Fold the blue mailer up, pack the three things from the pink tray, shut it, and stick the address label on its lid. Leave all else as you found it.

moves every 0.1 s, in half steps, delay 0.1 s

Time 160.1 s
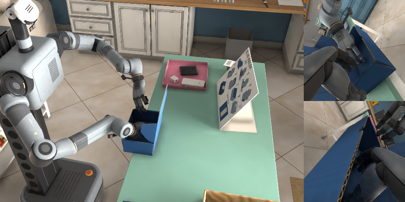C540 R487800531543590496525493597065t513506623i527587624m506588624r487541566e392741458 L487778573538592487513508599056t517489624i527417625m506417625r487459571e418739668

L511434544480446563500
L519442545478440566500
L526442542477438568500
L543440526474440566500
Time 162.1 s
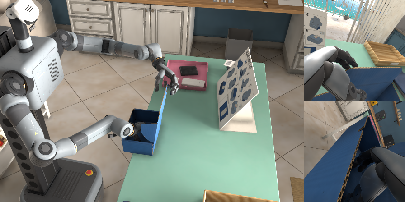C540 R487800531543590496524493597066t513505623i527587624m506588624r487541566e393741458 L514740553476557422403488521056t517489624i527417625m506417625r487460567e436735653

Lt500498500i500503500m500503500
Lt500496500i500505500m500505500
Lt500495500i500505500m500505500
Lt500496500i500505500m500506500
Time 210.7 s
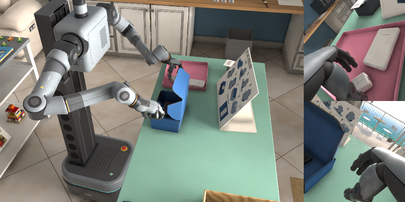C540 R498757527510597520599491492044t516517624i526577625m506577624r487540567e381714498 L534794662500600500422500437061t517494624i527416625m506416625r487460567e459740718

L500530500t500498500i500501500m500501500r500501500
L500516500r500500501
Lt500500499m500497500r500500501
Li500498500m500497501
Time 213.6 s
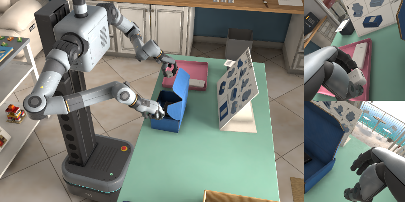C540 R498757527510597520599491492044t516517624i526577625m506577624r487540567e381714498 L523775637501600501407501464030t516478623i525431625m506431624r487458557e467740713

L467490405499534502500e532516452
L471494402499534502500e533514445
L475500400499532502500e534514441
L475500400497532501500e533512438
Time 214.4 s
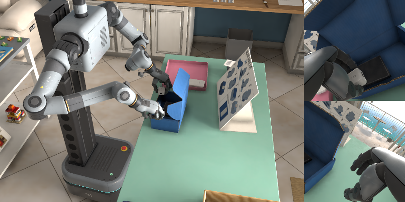C540 R498757527510597520599491492044t516517624i526577625m506577624r487540567e381714498 L511774594500600501401500513030t516478623i525431625m506431624r487458557e481746687

L499508398498522499500e524496423
L512510400498516499500e522492422
L526516404e517488419
L534516413497504501500e513486426
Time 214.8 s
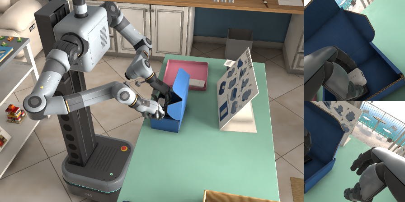C540 R498757527510597520599491492044t516517624i526577625m506577624r487540567e381714498 L511776572500600501404500528030t516478623i525431625m506431624r487458557e486745670

L525510447
L510502483
hold
Lt505470490r500499499
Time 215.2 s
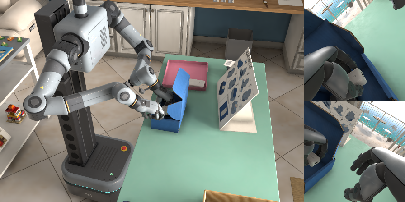C540 R498757527510597520599491492044t516517624i526577625m506577624r487540567e381714498 L515778562500600500404500529030t516478623i525431625m506431624r487458557e488743660

hold
hold
L504528500
L506556501
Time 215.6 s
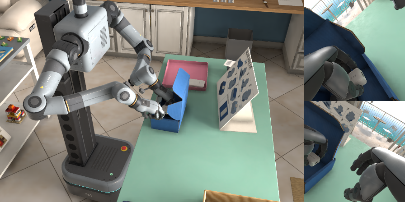C540 R498757527510597520599491492044t516517624i526577625m506577624r487540567e381714498 L516778563500600500404500528030t517478623i525431625m506432624r486457556e488743660

L505568503
L506566501
L504558500e493504500
L502548501e496502500
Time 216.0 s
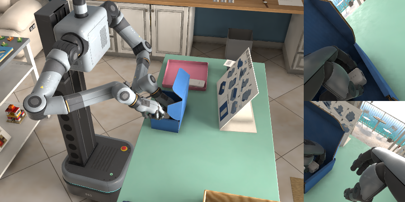C540 R498757527510597520599491492044t516517624i526577625m506577624r487540567e381714498 L517793563500600500404500528030t517478623i526431625m506432624r486457556e485745661

L502536501
L499528502
L500514500
hold
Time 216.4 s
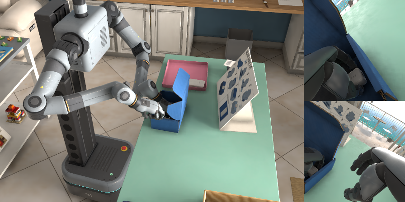C540 R498757527510597520599491492044t516517624i526577625m506577624r487540567e381714498 L517800563500600500404500528030t517478623i526431625m506432624r486457556e484746661

hold
Lt503477494i499513497m500511496
Lt501492499i500504499m500504499
L500498500t500501500i500499500m500499500
Lt500501500i500499500
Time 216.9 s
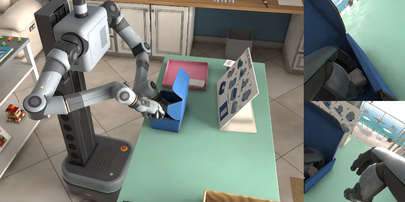C540 R498757527510597520599491492044t516517624i526577625m506577624r487540567e381714498 L517800563500600500404500528032t517479624i526431625m506431624r486457556e484746661

Lt500501500i500498500m500498500
Lt500501500i500498500m500498500
Lt500504500i501494500m500494500r500501502
Lt500509500i501490500m500490500r500501505
Lt500508500i501491500m500491500r500501505
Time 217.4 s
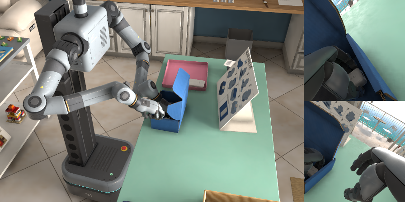C540 R498757527510597520599491492044t516517624i526577625m506577624r487540567e381714498 L517800563500600500404500528037t517481624i526428625m506428625r486457556e484746661

Lt500504500r500501505
Lr500501505
Lm500499500r500501505
hold
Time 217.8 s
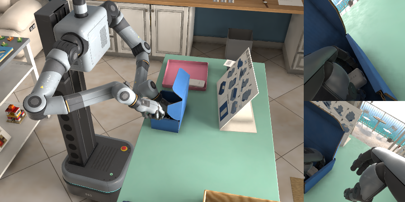C540 R498757527510597520599491492044t516517624i526577625m506577624r487540567e381714498 L517800563500600500404500528054t517489624i527418625m506418625r487459563e484746660

hold
L499490502
L496452502
L492412505500498500500
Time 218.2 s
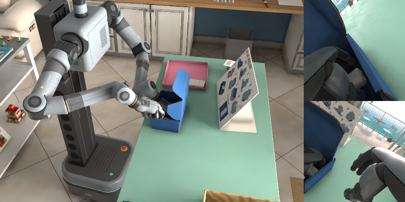C540 R498757527510597520599491492044t516517624i526577625m506577624r487540567e381714498 L517799563500600500404500528054t517489624i527418625m506418625r487460567e484746661

L488396512e519486507
L486402527501494498500e518488513
L481434558501486498500e501502536
L474466588502480497500e485514559
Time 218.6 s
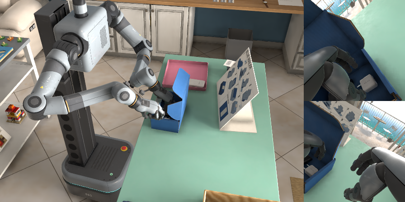C540 R498757527510597520599491492044t516517624i526577625m506577624r487540567e381714498 L515780566501600499403501526054t517489624i527418625m506418625r487459567e487744663

L475486606500474496500e476518574
L478492609500472496500e472514577
L489496610500470496500e469510577
L501498609503470495500e468504574
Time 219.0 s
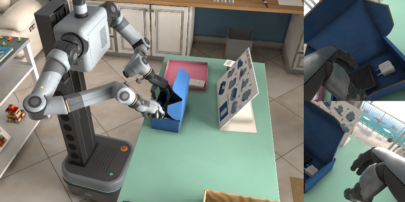C540 R498757527510597520599491492044t516517624i526577625m506577624r487540567e381714498 L510774586504600499401504509054t517489624i527418625m506418625r487459567e483747678

L515502610503468495500e469498573
L526504607502466497500e472494569
L534504605503464495500e473490563
L541506602503462495500e474488554
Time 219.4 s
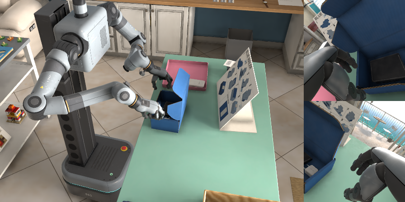C540 R498757527510597520599491492044t516517624i526577625m506577624r487540567e381714498 L513774609508600500401508486054t517489624i527418625m506418625r487459567e476747694

L548506598503460495500e478490543
L556508593503458495500e485492528
L566510587506456494500e492494516
L572512582506454494500e502496501
